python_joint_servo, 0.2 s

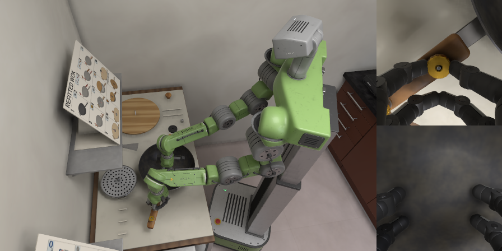R joints -40 24 39 23 32 -102 -34, 491 149 30, 1 1 -100, -28 96 0, 69, tips 18 -43 146, 18 43 146, -18 43 147, -18 -43 147. L joints 25 -22 88 32 41 -120 72, 452 372 100, 0 0 -100, -55 -83 0, 17, tips 19 16 146, 18 -17 146, -18 -5 142, -18 5 143. Torso joints 776. Base. Camera 200 825 1327, 16 -61 -78, -96 -29 2
right.servo_j([-0.699, 0.413, 0.672, 0.408, 0.555, -1.786, -0.599])
right.gripper.move(0.069)
right.move_thumb(0.018, -0.043, 0.146)
right.move_index(0.018, 0.043, 0.146)
right.move_middle(-0.018, 0.043, 0.147)
right.move_ring(-0.018, -0.043, 0.147)
left.servo_j([0.435, -0.391, 1.530, 0.559, 0.714, -2.095, 1.263])
left.gripper.move(0.017)
left.move_thumb(0.019, 0.016, 0.146)
left.move_index(0.018, -0.017, 0.146)
left.move_middle(-0.018, -0.005, 0.142)
left.move_ring(-0.018, 0.005, 0.143)
torso.move(0.776)
base.move(0.000, 0.000, 0.000)

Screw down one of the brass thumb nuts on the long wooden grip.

right.servo_j([-0.695, 0.426, 0.635, 0.399, 0.547, -1.756, -0.618])
right.gripper.move(0.066)
right.move_thumb(0.018, -0.043, 0.147)
right.move_index(0.018, 0.039, 0.147)
right.move_ring(-0.018, -0.038, 0.148)
left.servo_j([0.437, -0.364, 1.500, 0.570, 0.723, -2.108, 1.095])
left.gripper.move(0.002)
left.move_thumb(0.019, -0.008, 0.133)
left.move_index(0.019, 0.020, 0.124)
left.move_middle(-0.018, 0.020, 0.126)
left.move_ring(-0.018, -0.020, 0.126)
torso.move(0.775)
